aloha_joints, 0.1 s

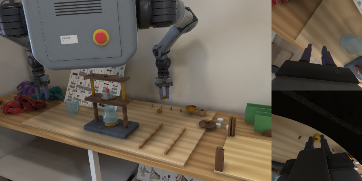R joints 82 27 -125 61 -52 10 122, 570 -295 70, 1 0 -100, 15 -99 0, 27. L joints 94 50 -126 84 -57 6 -54, 500 399 143, -1 0 -100, 1 -100 0, 35. Torso joints 590. Base. Camera -848 -170 611, 94 3 -33, 1 -100 -7
[1.638, 0.877, -2.206, 1.473, -1.000, 0.097, -0.946, 0.38, 1.428, 0.479, -2.178, 1.072, -0.904, 0.182, 2.122, 0.29, 0.590, 0.000, 0.000, 0.000]

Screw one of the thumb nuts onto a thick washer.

[1.639, 0.877, -2.206, 1.473, -1.000, 0.097, -0.946, 0.38, 1.497, 0.487, -2.217, 1.197, -0.907, 0.163, 1.927, 0.00, 0.590, 0.000, 0.000, 0.000]
